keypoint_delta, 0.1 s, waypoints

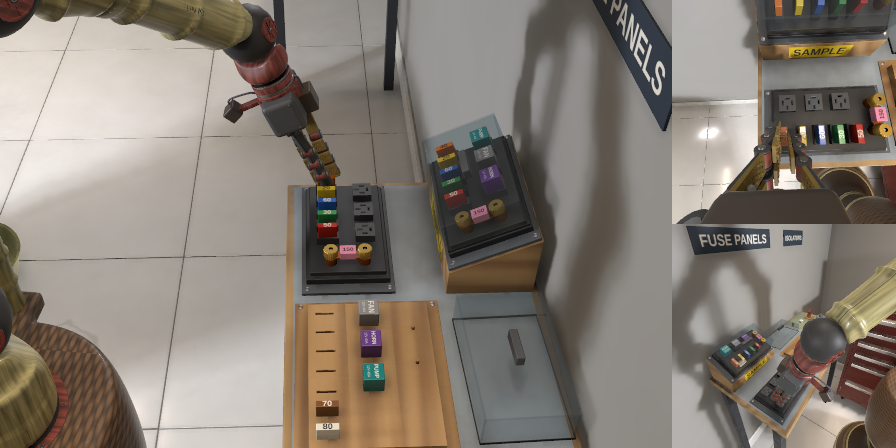R -21 855 1051, 38 93 1, 3 0 -100, 8. Camera 906, 0 68 74, 100 0 0

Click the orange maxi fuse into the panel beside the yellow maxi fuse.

R499513499501500492501500509
